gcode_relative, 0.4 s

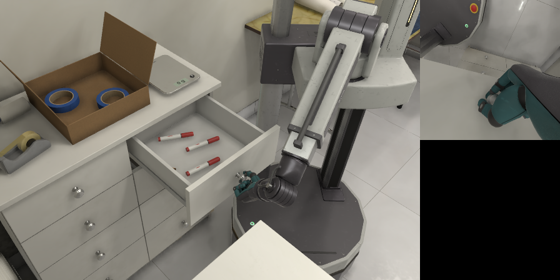R 262 -304 49, -90 -43 -8, 17 -18 -97, 0, tips 25 39 118, 17 62 122, 7 32 69, -8 29 65, -17 31 57. Camera 1121 -397 1025, -73 -1 -69, -2 100 1

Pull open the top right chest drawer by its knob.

G91 G1 X0.1 Y-0.3 Z-0.1 A0.0 B0.0 C0.0 S25.6
M100 (thumb) -9.4 -27.9 3.2
M100 (index) -1.6 26.1 1.3
M100 (middle) 0.0 2.0 11.2
M100 (ring) -1.0 1.9 10.5
M100 (little) -0.6 0.3 4.9
